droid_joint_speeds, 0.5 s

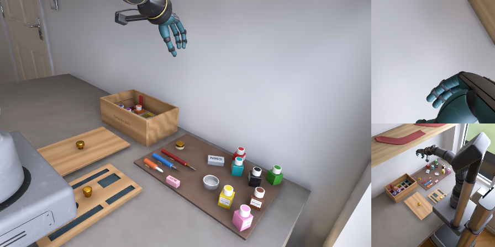R joints 72 -10 62 115 60 21 -76, 539 -1 360, 38 -12 -92, 88 33 33, 30, tips 13 18 104, 18 61 105, 3 61 105. Torso joints 574. Base. Camera 47 -443 472, 70 55 -46, 65 -75 9

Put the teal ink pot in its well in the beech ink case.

[-0.92, 0.86, -1.12, -0.71, -0.65, 0.22, 0.59, 0.62, 0.000, 0.000, 0.000, 0.000, 0.000, 0.000, 0.000, 0.000, 0.000, 0.000, 0.000, 0.000, 0.000]
